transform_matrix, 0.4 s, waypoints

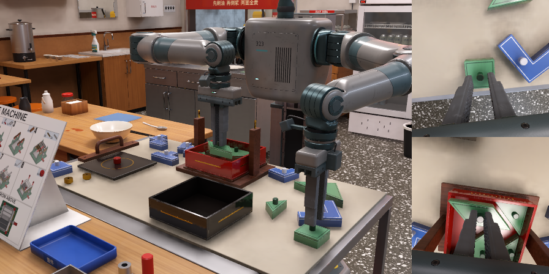R 535 65 128, 0 0 -100, 0 -100 0, 13. L 702 455 67, 0 -1 -100, -100 -3 0, 27. Base. Camera 1533 827 517, -74 -61 -29, -63 78 -1
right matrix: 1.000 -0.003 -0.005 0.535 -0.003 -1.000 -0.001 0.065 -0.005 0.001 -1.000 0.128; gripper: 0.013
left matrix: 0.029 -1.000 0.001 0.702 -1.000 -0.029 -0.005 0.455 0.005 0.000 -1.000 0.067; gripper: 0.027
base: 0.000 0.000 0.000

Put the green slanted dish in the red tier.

right matrix: 1.000 -0.003 -0.005 0.535 -0.003 -1.000 0.000 0.064 -0.005 0.001 -1.000 0.128; gripper: 0.000
left matrix: 0.029 -1.000 0.000 0.703 -1.000 -0.029 -0.005 0.453 0.005 0.000 -1.000 0.068
